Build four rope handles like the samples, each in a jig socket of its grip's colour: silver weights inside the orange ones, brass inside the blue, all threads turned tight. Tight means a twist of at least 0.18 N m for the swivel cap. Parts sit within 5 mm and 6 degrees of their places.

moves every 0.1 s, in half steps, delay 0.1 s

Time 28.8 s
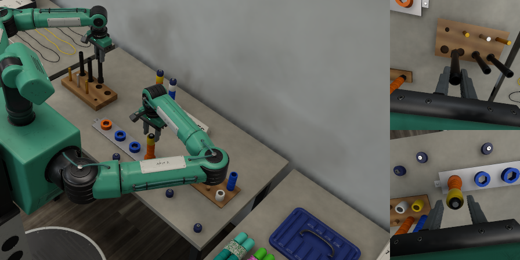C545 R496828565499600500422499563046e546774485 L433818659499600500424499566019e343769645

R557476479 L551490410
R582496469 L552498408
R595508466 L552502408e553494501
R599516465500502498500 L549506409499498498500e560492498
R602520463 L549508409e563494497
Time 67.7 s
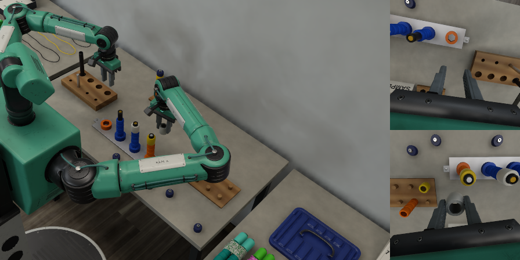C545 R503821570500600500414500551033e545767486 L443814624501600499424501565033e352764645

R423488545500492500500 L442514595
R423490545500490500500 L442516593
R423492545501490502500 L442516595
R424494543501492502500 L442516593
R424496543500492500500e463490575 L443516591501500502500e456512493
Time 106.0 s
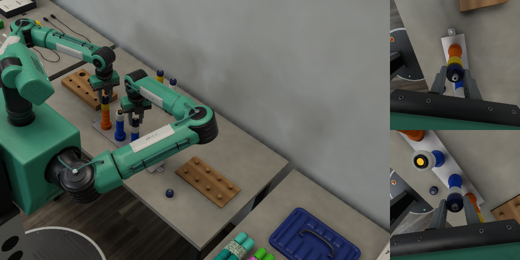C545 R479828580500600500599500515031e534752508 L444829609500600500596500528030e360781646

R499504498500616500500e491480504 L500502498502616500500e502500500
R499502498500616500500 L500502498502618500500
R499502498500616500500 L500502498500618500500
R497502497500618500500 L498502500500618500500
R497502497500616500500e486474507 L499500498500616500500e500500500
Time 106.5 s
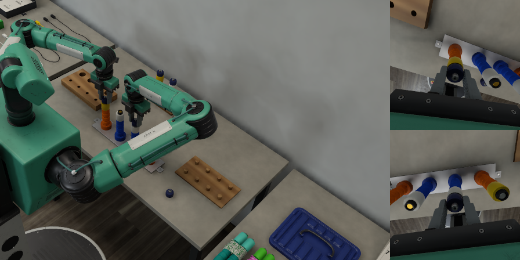C545 R479829580501600501564500423031e532747508 L444829609500600500573500432030e360782646

R497502497500610500510 L499500498500610500510
R499502498500570500508 L500500498500570500509
R499500498500528502500 L500500498
R501498496 L500498498500504498500
R501498496500494500500 L499498498500494498500
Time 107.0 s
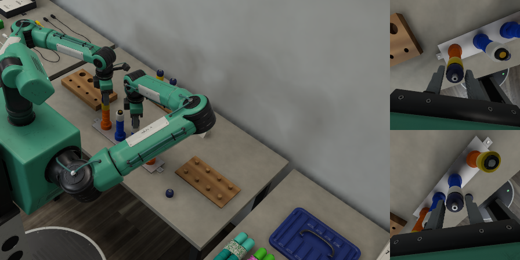C545 R478829580500600500516500401039e530743508 L444830609500600500529500404039e360782646

R499498498500456498500 L499498498500456500500
R498498500500416500500 L499498498500416500500e502496500
R500500498500396500500 L500500498500394500500
R500500498500392500500 L500498498500390500500
R499498498500392500500e508522502 L499498498500392500500
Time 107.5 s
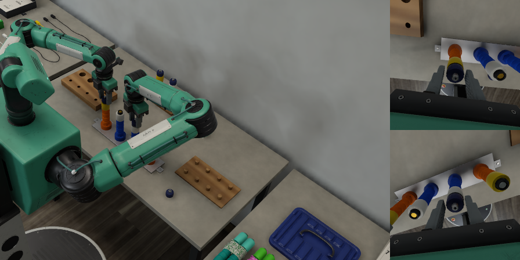C545 R479829580501600501575500434039e532748508 L444830609500600500583500445039e360782646

R499498498500390500500 L499498498500390500500
R500498498500390500500 L499500498500392500500e502498500
R500500498500390500500 L500500498500390500500
R500500498500392500500 L500498498500390500500
R499498498500392500500e503518503 L499498498500390500500e500498500
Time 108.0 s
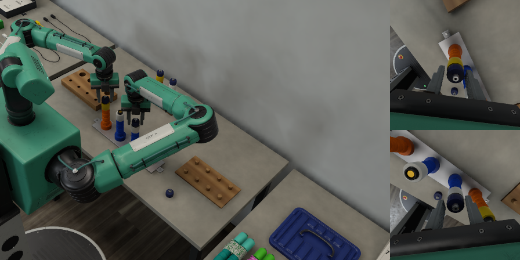C545 R479829580501600500597499526039e534754508 L444830609500600500592500539039e360781646

R499498498500390500500 L499498498500392498500
R499498498500390500500 L499498498500390498500
R500500498500390500500 L499498498498390500500e502498500
R500500498500392500500 L500498498498392500500
R500498498500392500500e501514502 L500498498500392500500
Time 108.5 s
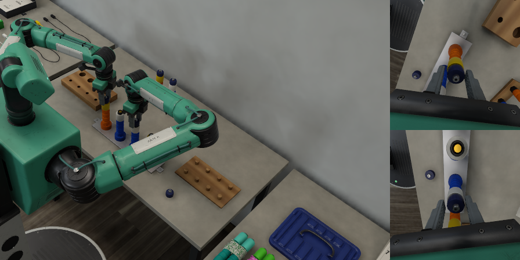C545 R479829580501600500532500595039e536758508 L444829609500600500519500598039e359780646

R499498498500392500500 L499498498500392500500
R499498498500390500500 L499498498500390500500e502498500
R499500498500390500500 L499498498500390500500
R500498498500392500500 L500500498500392500500
R500500498500392500500 L500500498499392498500e500500502
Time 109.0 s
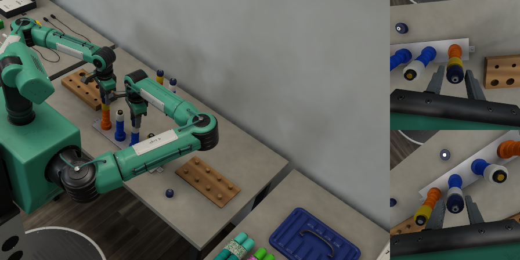C545 R478829580500600500439500579039e537762508 L444830609500600500429499571039e360780646

R500498498500390498500 L499498498500390498500
R499498498500390498500 L499496498500390500500
R499498498498392500500e499512504 L499498498500390500500e503498503
R500500498498398500500 L500498498498396500500
R500498498500434500500 L499498498500434500500
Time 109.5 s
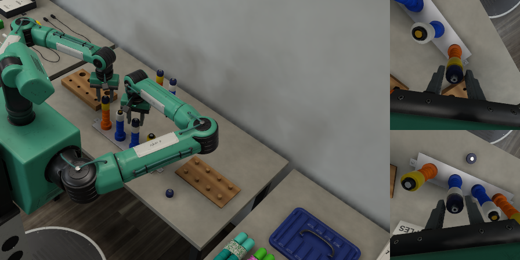C545 R479829580501600500400501495039e537765508 L444829609500600500402500481039e360779646

R499498498500474500500 L499498498500476500500
hold
R499498498500500500486 L499500498500500500485
hold
hold
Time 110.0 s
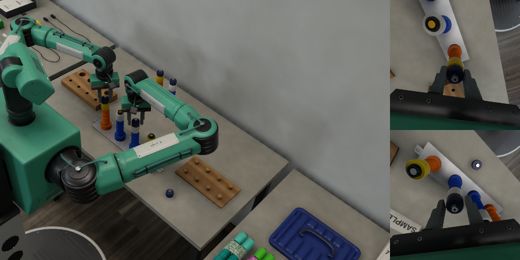C545 R479829580501600500401501484030e537766508 L444829609500600500404500471031e360780646

hold
L500498498500500500492
R498498500500500500493
R498498500500500500504
hold
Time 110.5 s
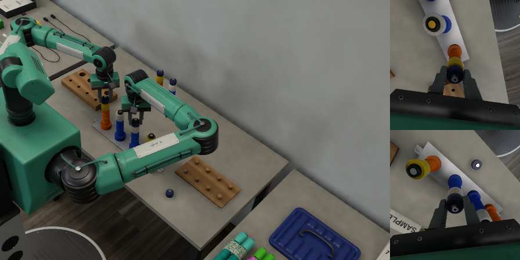C545 R478829580501600500401501484030e537766508 L444829609499600500404499471031e360780646

hold
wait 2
R500498498502544500500e498492500 L498500500500544498500
R500498498502590500500 L498500500500590498500
R499500498502610500500 L499500498500610500500e498500501
R499500498500612500500 L500500498500612500500
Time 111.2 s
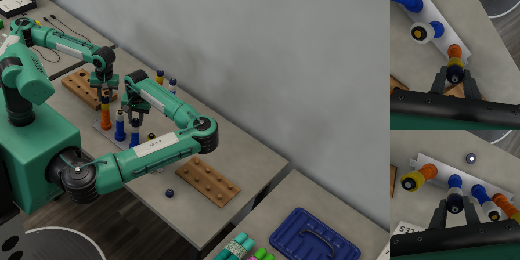C545 R478829580500600500406500533030e537764508 L444829609500600500402500520031e359780646

R500498498500612500500 L500500498500612500500
R500498498500612500500e496488501 L500500498500612500500
R500498498500610498500 L500500498500612500500e502504500
R499498498500612498500 L499498498500614500500
R499498498500612498500 L499498498500612500500
